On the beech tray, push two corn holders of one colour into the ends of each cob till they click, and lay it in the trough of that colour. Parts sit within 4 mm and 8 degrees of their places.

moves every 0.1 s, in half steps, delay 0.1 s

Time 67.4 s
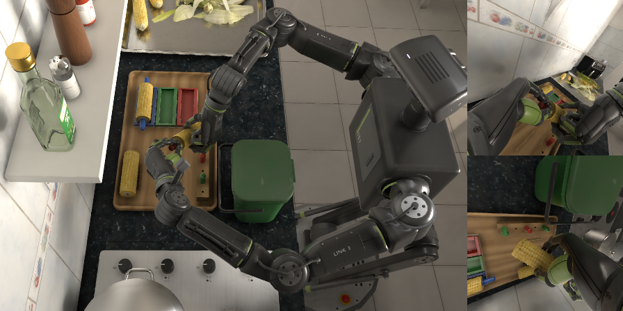C559 R487762424426566514543562435039t520524624i525579625m508578625r490543556l478542551e546724494 L477751407538545581589507454001t516461623i521452623m509439626r490459558l479459553e548749326

L512502507498502501500
L507492496499500502500
L503484489499500502500
Rt500530489 L502482485498500501500
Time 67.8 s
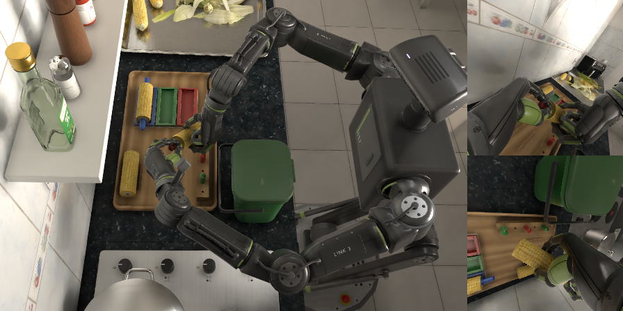C559 R486762423425565513543562435039t519524624i525579625m507578625r490543556l478542551e546724494 L477750406537546580589508455001t516461623i521451623m508438626r490458556l478459551e548748325

L501486489
Lt502477490i499507497m497517493r500499499
Lt501482493i500504499m497514494
Rt504530489
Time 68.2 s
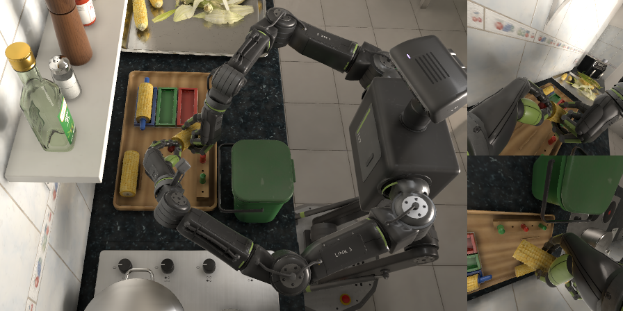C559 R486760422425565512542562434039t516524624i524578625m506578625r490543556l478542551e546724493 L477748404537547580589508454001t516461623i521451623m508438626r490458556l478459551e548747325

Lt501486495i500503499m499511496
L504498499t500495498i499501499m501504499
L504500501t500501500i500499500m501499500
Lt500503500i500497500m501497500
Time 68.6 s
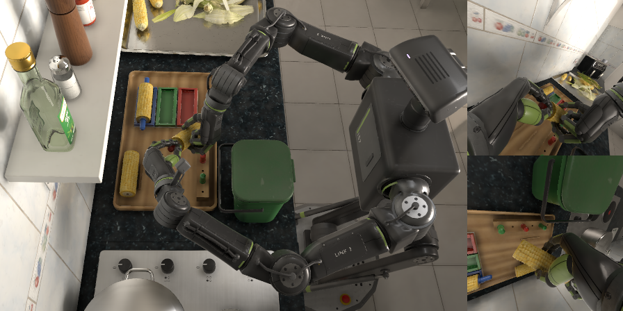C559 R486760422425565512543562434039t517524624i524579625m506578625r490543556l478542551e546724494 L477748404537547580589508454002t516462624i522451624m507438627r490457556l478458551e548747325

Lt500505500i500495500m500495500
Lt499511500i500484501m500492499r500502504l500501504
Rt504530489 Li501482501m499493498r500501503l500501503
Li501482501m499497498r500502507l501502506
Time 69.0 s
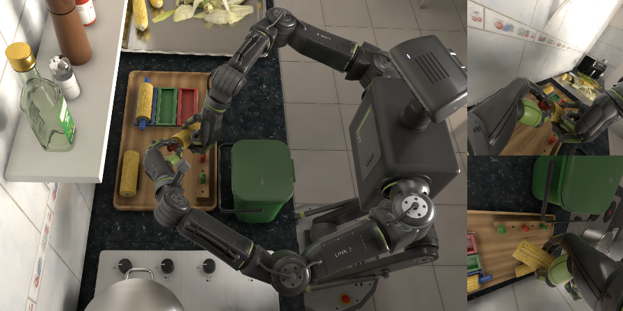C559 R486761422425565512542562434039t518524624i524579625m506578625r490543556l478542551e546724494 L477748404537547580589508455013t516467624i522445624m507432627r490458556l478459551e548747325

Li501492501m499503500l500501503
L497490490t500501501i501500501m500504500r500500503l500500503
L489478474i501504501r500500502l500500502
R504492509498504499500 L494484470495502503500r500500502
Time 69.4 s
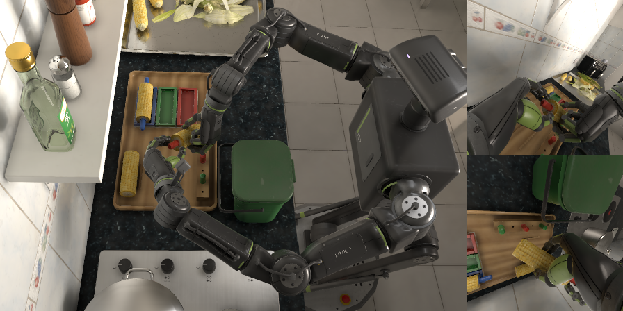C559 R486760422425565512542562434039t519524624i524579625m506577625r490543556l478542551e546724494 L477747403537547580589508455029t515474624i523429625m506431626r490460563l478460557e548747325

R507486525497508497500 L510508483487508507500i500502500m500501500
R509480541494514493500e513490526 L529538509480514509500r500500502l501500501
R510474553492518492500 L547562537474516513500l501500501e499506498
R508464562489522490500t508529490m498480495 L560578557471518514500i499504499e500512500
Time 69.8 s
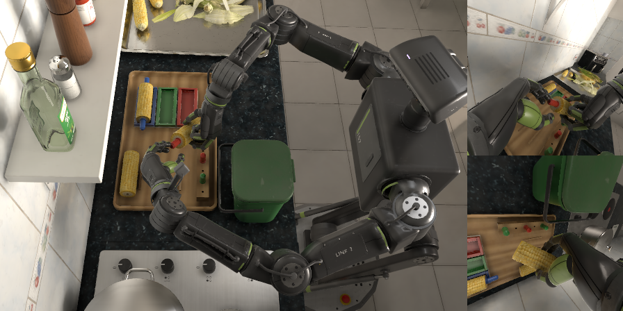C559 R487759427428568515541559431039t514525624i525578625m508580625r490543556l478542551e548723497 L477749399538555574586508450028t515474625i525430626m507432625r490460565l478461558e548745325

R506458564487524491500t511529490m496477493 L567586567470520512500e498514509
R504454563485526491500t508529490m495476494 L565584568471520510500i499504500e496512516
R502452562484530494500 L564582562473520509500i499507500
R510472563489528488500t497532488m499483496 L544554540480514509500i500501500
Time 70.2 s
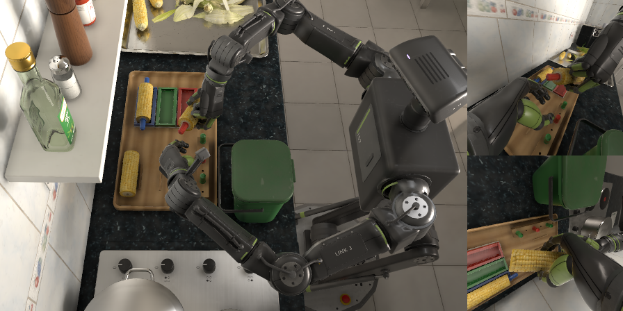C559 R489755440435573521536554424040t511525624i525577625m510584626r490543556l478542551e552721505 L487763408540570559580505440027t515474625i524431625m506433625r490460566l479461559e548747324

R509472558489522490500t494532488 L535540530485512506500i500499500
R508480539494514493500 L522524519491506504500
R506490517t497531489i499484497m500482496 L510508508497502503500
R504494501500502500500 L504498499
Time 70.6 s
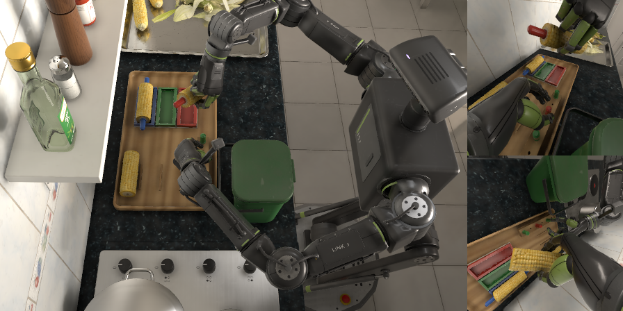C559 R491749454446580526525545414040t509525623i523577625m508584626r490543556l478542551e557721511 L495776417541579545574500432026t515474625i523433625m506433625r490460566l479461559e547748327

Rt501529489m499480495
hold
hold
Ri499488498m498481496
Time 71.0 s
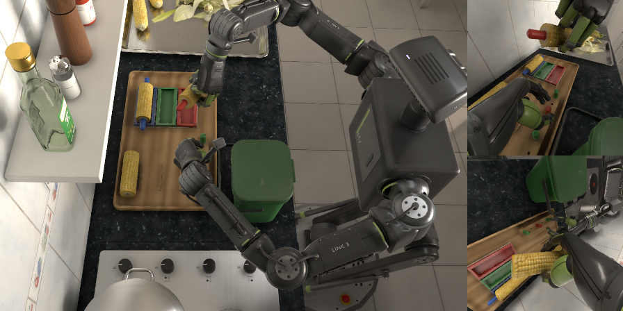C559 R491748454446580526524544414039t502525623i524575625m510584626r490543556l478542551e557720512 L495776417541580545573500432026t515474625i523433625m506433625r490460566l479461559e547748327

R503498497 L501498498
hold
hold
hold
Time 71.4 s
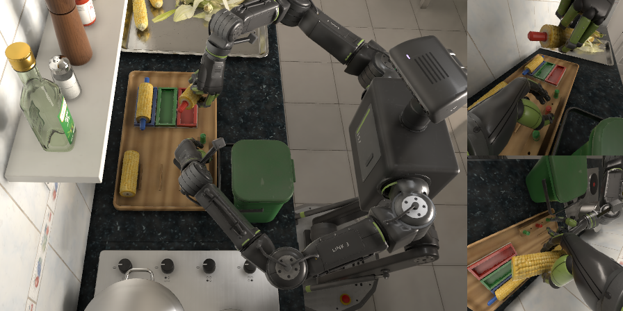C559 R491748454446580526524544414039t501526622i525575625m511584626r490543556l478542551e557721512 L495776417541580545573500432026t515474625i523433625m506433625r490460566l479461559e547748327

R500500494494514493500 L500516516
R497502490490526486500 L500534531
R496504491487532483500 L501544527
R496504491488532485500e490496484 L501544512t500494500i500505500m500505500
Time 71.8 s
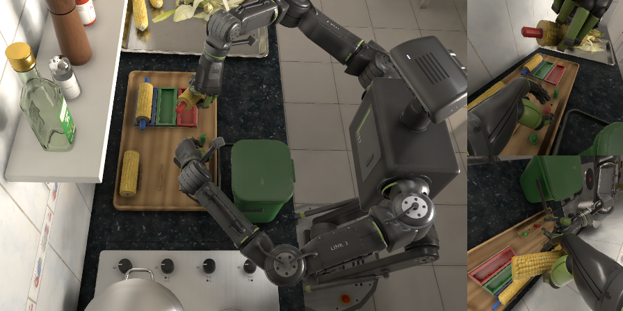C559 R491749453453584528518540410039t500526622i525575625m511584626r490543556l478542551e556721510 L495780420541580544573500432026t515474625i523433625m506433625r490460566l479461559e546750330

R497504490488532485500e493496487 L501536502
R499502490488532485500 L504524499t500494500i500505500m500505500
R498504492488532485500 L504510499t500494500i500505500m500505500
R498504492488532485500 Lt500494500i500505500m500505500
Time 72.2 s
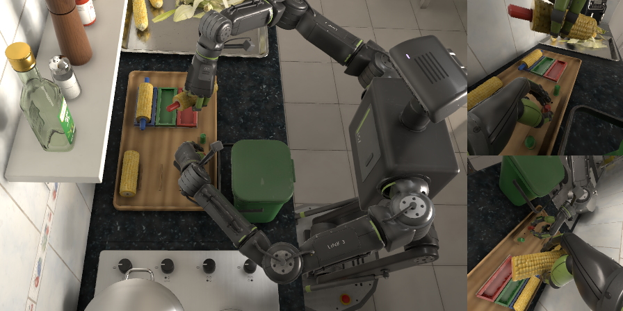C559 R490751452471591529500530405039t500526622i525575625m511584626r490543556l478542551e554720507 L494788422541580544573500432016t515469625i523438625m506437625r490460566l479461559e547754332

R496506493488532485500 Lt500499500i500505500m500501500
R496506493488532485500 Lt500500499i500506500
R496506493488532485500 Lt500492497i500502499m500504498
R498504492488532485500 Lt501481494i499506497m499509496r500500498l500500498
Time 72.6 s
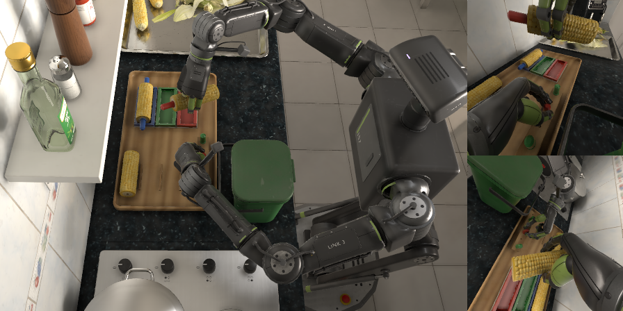C559 R489753450487596526482524405039t500526622i525575625m511584626r490543556l478542551e553722506 L494788422541580545573500432012t515467625i524442626m507439626r490460566l479461559e547754332

R498504492488532485500 Lt502477493i498507497m499510496r500500497
R498504492488532485500 L503494497t502479493i498508497m499510496l501500497
R496506493488532485500e496502493 L503480497m500511496r500500497
R497506495488532485500t509528491i498488497e497502495 L502462499i498509496m500512495r500500497l501499498
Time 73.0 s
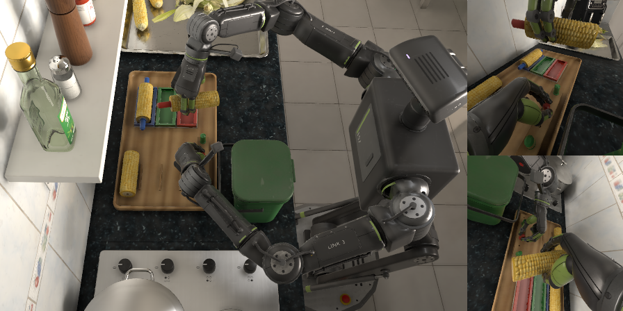C559 R489755448506598517460518410038t500526622i525575625m511584626r490543556l478542551e552723504 L495788422541580544573500432008t516464624i524442625m506439626r490460563l479461557e547754331

R498506494488532485500 L501450498505498497500l500500498
R498506494488532485500 L498446492513498495500r500500497l500500498
R498506494488532485500 L492450486520496491500e504498491
R498506494488532485500 L486454479526494489500t500481493i499508497m499511495r500499497l500499498
